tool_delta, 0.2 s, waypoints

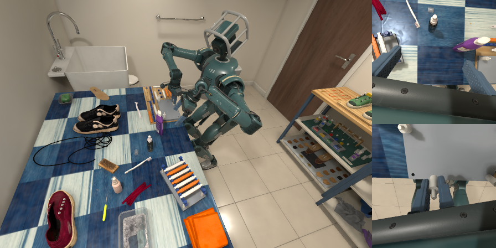R -14 726 981, 0 100 0, -52 0 85, 15. L 10 579 661, -50 86 -6, -10 1 99, 110. Base. Camera 1594, 7 69 72, 100 -10 0

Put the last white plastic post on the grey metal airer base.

R492456516500500500495 L499500500499499500500 B500499500
